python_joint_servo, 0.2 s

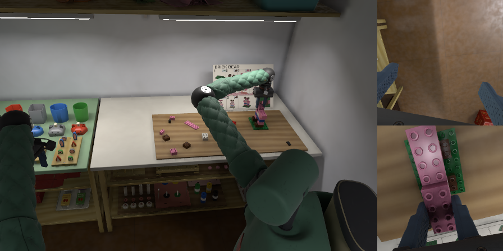R joints 108 49 80 83 -102 -87 -59, 67 -1069 122, -1 0 -100, 96 27 -1, 30. L joints 113 15 -93 72 110 -99 57, 865 -52 326, 0 0 -100, 0 100 0, 110. Torso joints 453. Base. Camera 268 564 1071, 12 -81 -58, -98 -18 6
right.servo_j([1.891, 0.860, 1.396, 1.457, -1.779, -1.523, -1.036])
right.gripper.move(0.030)
left.servo_j([1.966, 0.266, -1.623, 1.249, 1.915, -1.733, 1.002])
left.gripper.move(0.110)
torso.move(0.453)
base.move(0.000, 0.000, 0.000)

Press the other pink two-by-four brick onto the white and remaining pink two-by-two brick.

right.servo_j([1.883, 0.860, 1.410, 1.462, -1.775, -1.513, -1.038])
right.gripper.move(0.021)
